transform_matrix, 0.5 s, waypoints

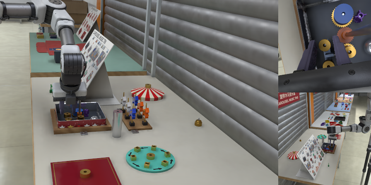R 598 -70 52, -2 45 -89, 100 4 0, 31. Base. Camera 496 -1214 509, 29 90 -31, 96 -28 7
matrix: -0.039 0.999 -0.017 0.598 0.890 0.042 0.455 -0.070 0.455 0.002 -0.891 0.052; gripper: 0.031
base: 0.000 0.000 0.000

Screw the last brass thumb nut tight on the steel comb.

matrix: -0.266 0.955 -0.132 0.597 0.849 0.297 0.436 -0.071 0.456 0.004 -0.890 0.047; gripper: 0.000
